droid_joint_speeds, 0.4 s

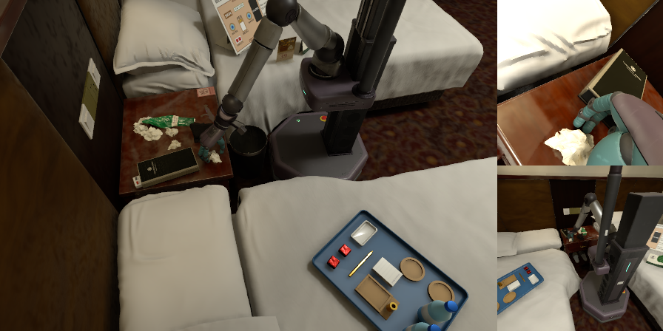R joints -30 49 -3 99 -30 -5 30, 552 280 575, 0 0 -100, 87 49 0, 54, tips 15 11 124, 24 80 125, 6 81 125, -10 40 66, -22 39 60. Torso joints 433. Base. Camera 476 1063 1546, -5 -59 -80, -100 10 -1

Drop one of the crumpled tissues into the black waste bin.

[0.00, 0.00, 0.00, 0.00, 0.00, 0.00, 0.00, 0.58, 0.000, 0.014, 0.000, 0.000, -0.016, 0.000, 0.000, -0.016, 0.000, 0.000, 0.000, 0.000, 0.000, 0.000, 0.000, 0.000, 0.000, 0.000, 0.000]
